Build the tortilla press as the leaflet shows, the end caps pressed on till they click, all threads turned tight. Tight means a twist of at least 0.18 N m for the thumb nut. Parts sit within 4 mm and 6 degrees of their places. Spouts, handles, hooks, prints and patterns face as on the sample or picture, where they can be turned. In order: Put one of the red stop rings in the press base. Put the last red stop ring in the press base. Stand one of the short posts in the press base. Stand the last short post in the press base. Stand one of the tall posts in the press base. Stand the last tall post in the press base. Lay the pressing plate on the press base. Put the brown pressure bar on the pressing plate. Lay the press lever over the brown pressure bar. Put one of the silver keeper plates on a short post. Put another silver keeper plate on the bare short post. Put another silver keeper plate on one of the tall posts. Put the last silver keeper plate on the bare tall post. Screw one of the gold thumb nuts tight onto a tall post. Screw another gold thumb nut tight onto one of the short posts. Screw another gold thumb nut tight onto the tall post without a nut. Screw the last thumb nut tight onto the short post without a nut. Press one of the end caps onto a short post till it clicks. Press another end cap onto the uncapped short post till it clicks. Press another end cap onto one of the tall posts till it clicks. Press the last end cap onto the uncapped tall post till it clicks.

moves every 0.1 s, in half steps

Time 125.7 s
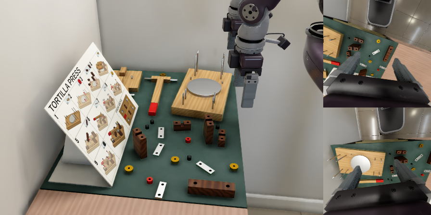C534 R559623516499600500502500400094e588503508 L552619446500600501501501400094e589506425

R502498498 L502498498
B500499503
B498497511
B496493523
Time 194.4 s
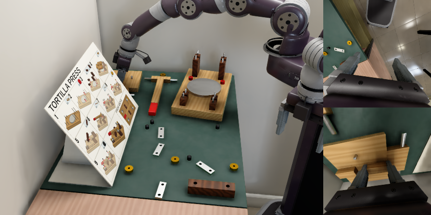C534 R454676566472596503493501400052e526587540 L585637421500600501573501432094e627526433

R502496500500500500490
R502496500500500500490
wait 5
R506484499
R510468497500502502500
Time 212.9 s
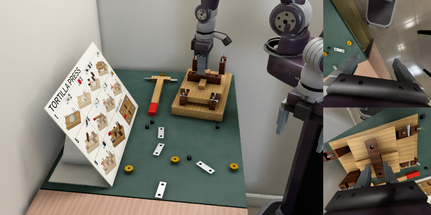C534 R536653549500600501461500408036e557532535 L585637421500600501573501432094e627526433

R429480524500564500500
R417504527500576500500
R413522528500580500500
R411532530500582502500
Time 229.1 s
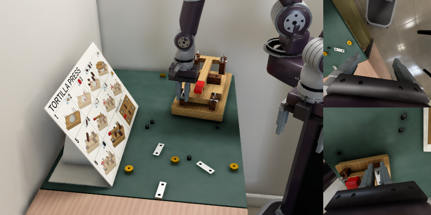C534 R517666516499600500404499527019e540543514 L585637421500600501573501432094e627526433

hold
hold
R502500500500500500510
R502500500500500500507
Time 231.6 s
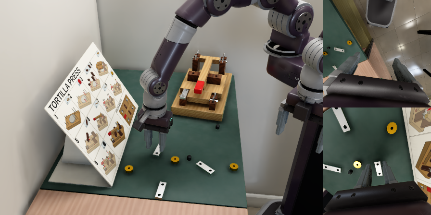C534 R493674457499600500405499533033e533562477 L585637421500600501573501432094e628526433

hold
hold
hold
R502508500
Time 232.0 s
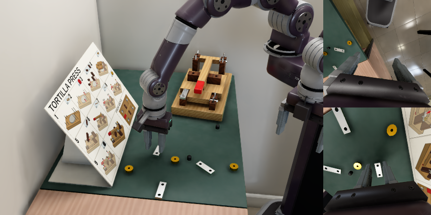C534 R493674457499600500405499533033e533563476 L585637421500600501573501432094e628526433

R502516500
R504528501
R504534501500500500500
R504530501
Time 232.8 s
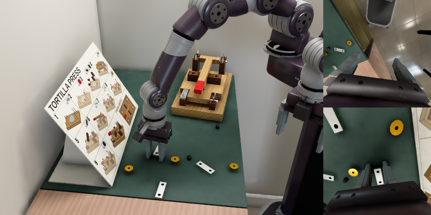C534 R493683457499600500405500533033e531570476 L585637421500600501573501432094e628526433

R502498502500500500467
hold
hold
hold
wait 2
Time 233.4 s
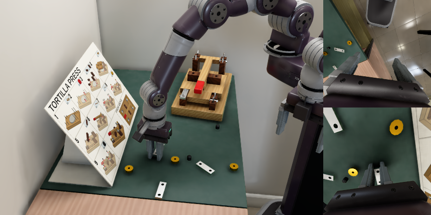C534 R493683457500600500405500533019e531570476 L585637421500600501573501432094e627526433

R504482501
R509464505
R523444521
R542432541
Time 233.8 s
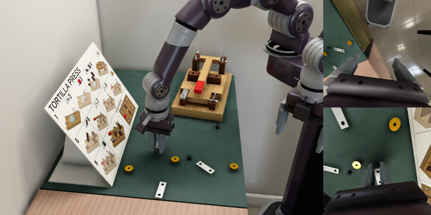C534 R495675460499600499405499533019e533564477 L585638421500600501573501432094e628526433

R558430559500498500500
R570438569
R577444574502496498500
R577446574
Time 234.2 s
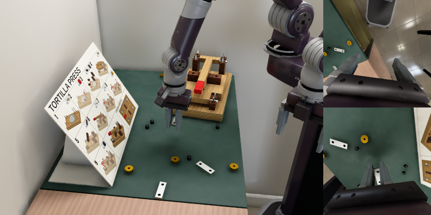C534 R507664472499600499405499531019e540546485 L585637421500600501573501432094e627526433

R575446577502496498500
R575446577
R577448576502498500500
R579452576502498500500
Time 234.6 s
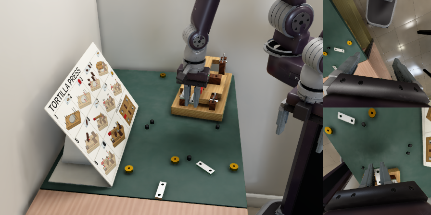C534 R524652490498600499404499529019e551533496 L585637421500600501573501432094e627526433

R581468578502496498500
R579488578
R568520570502498498500
R554542555e474522530 Le500502500
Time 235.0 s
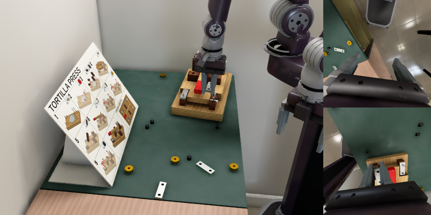C534 R539652504499600499404499527019e558528505 L585637421500600501573501432094e627526433

R539544537502498500500e471530522
R525532523e484524516
R514518512e497518508 Le498500498
hold
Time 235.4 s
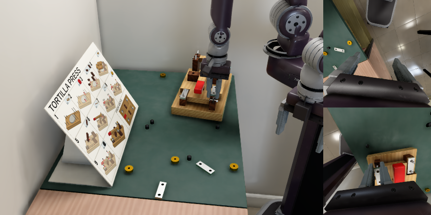C534 R543659509499600500404499527019e554533509 L585637421500600501573501432094e628526433

hold
hold
R504502499
R504506499
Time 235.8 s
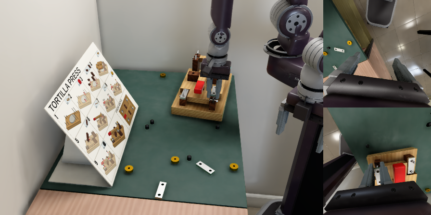C534 R543659509499600500404499527019e554533509 L585637421500600501573501432094e627526433

R502508500
R502508500
R502508500
R502510500
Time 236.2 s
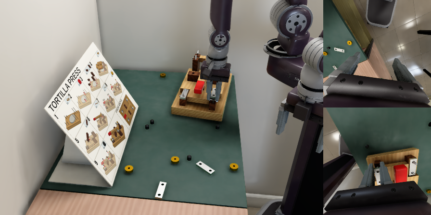C534 R543661509499600500404499527019e552535509 L585637421500600501573501432094e627526433

R502512500
R502512500
R502512500
R504512499e480514501 Le500502500
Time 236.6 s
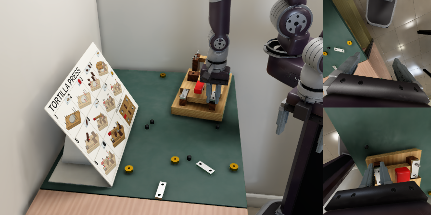C534 R543664509499600500404499527019e550538509 L585637421500600501573501432094e627526433

R504512499
R502512500
hold
hold
hold
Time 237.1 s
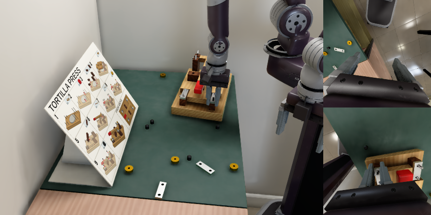C534 R543666509499600500404499527019e547540509 L585637421500600501573501432094e628526433

hold
R502500502500500500510
R502500500500500500507
hold
hold
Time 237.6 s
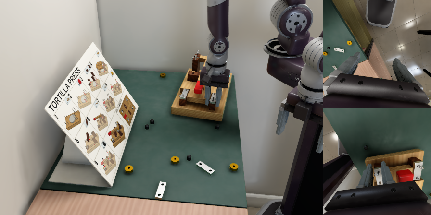C534 R543667509499600500404499527026e547540509 L585637421500600501573501432094e628526433

hold
hold
R504482499
R502464500
R499442490500494500500
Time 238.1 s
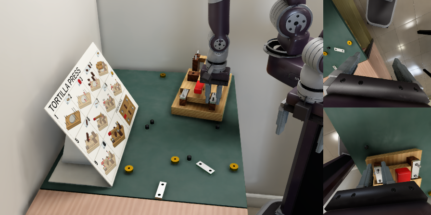C534 R543663509499600500404499527026e549537509 L585637421500600501573500432094e628526433

R495434475500486500500
R486460443500472500500e518468457 Le500502500
R479498416500460500507
R472526399500452498500
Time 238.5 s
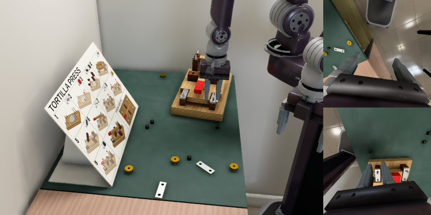C534 R540656498499600500400499509033e554530501 L585637421500600500573501432094e628526433

R471538391500448498500
R471540389498446500500
R473540389498446500500
R473540391498446500500
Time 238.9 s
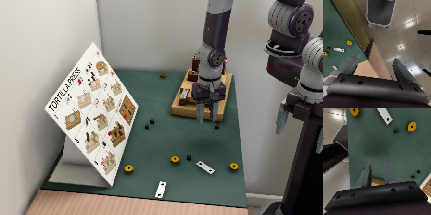C534 R533664476500600500404500472033e549539484 L584637421500600500573501432094e628526433

R473540391498446500500
R474538395498448502500
R475536404496454503500
R482528428496464501500
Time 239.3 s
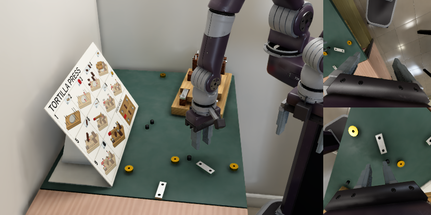C534 R528672455500600501420500440033e548550470 L585637421500600500573501432094e628526433

R487518451498476500500
R495506476
R501502492498496500500
hold
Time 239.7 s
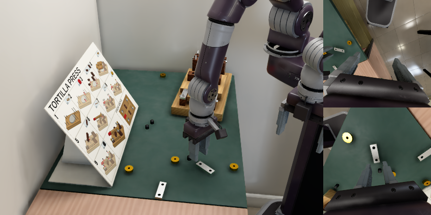C534 R526674448500600500427500432033e547553466 L585637421500600501573501432094e628526433

hold
R502506502
R500516502
R500526502
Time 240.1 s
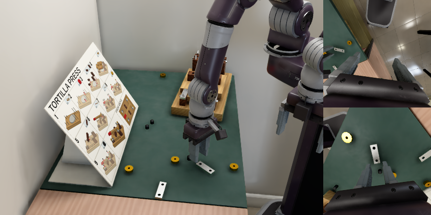C534 R526675449500600499427500432033e547555466 L585637421500600501573501432094e628526433

R502532502
R502530502
R502522502
R502510500
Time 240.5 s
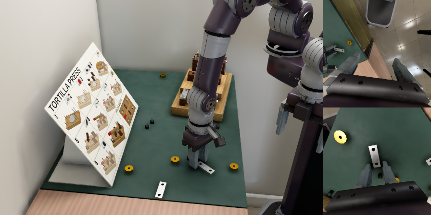C534 R526682449500600500427500432033e545560465 L585637421500600501573501432094e628526433

hold
hold
R502498502500500500467
hold
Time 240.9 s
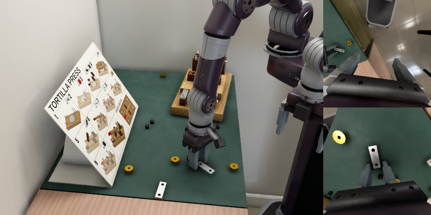C534 R526683449500600499427499432021e545560464 L585637421500600501573501432094e628526433

hold
hold
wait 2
R502484502
R505468507
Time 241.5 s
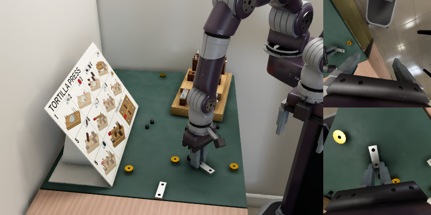C534 R526682449500600499427500432019e545560465 L585637421500600501573501432094e628526433

R510450531500498502500
R518440558500496500500
R525446581
R529458599
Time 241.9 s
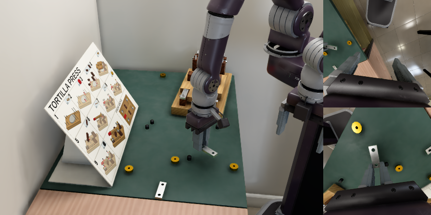C534 R529671459499600499428499431019e547548473 L585637421500600501573501432094e628526433

R533466607502506500500
R533466609502514500500
R533466607502522500500
R533466607502528500500
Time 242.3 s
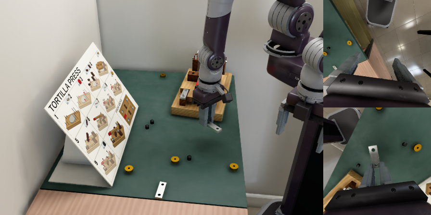C534 R535664481499600499422498437019e549539487 L585637421500600501573501432094e628526433

R535466606502534498500e523468582
R533466609502538498500e540470587 Le498498498
R533466609502544498500e546472585
R533466607502546500500
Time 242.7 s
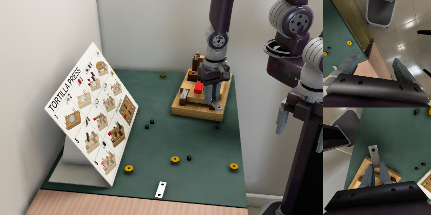C534 R541658503499600499409499460019e556533505 L585637421500600501573501432094e628526433

R533468607502548500500
R533466607502550500500
R533466607500550498500
R532466605500546498500
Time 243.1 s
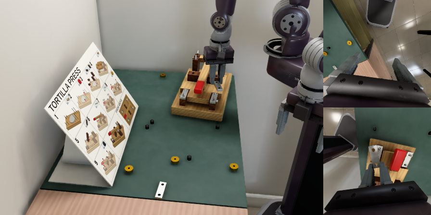C534 R547651525499600499400499493019e565527520 L585637421500600501573501432094e627526433

R531466607502540498500
R533468607504532499500
R533468609502526500500
R533468609502522498500
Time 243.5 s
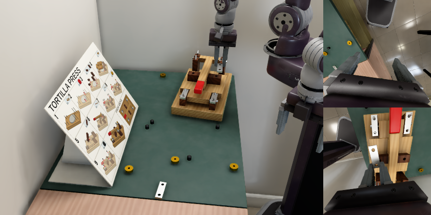C534 R554645546498600499401499517019e574523530 L585637421500600501573501432094e627526433

R533474609502516498500
R533484607502512498500
R530504603
R529520593502504500500
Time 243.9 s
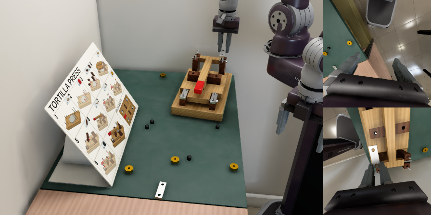C534 R560642568499600499403500526019e578525540 L585637421500600501573501432094e627526433

R522522572
R514514547
R509506521
hold
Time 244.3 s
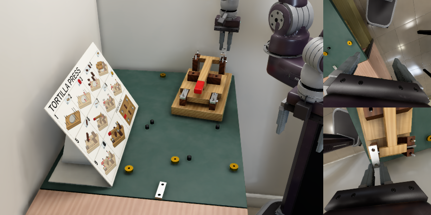C534 R563645579499600499404500527019e579529547 L585637422500600500573501432094e628526433

hold
hold
hold
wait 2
R500500498
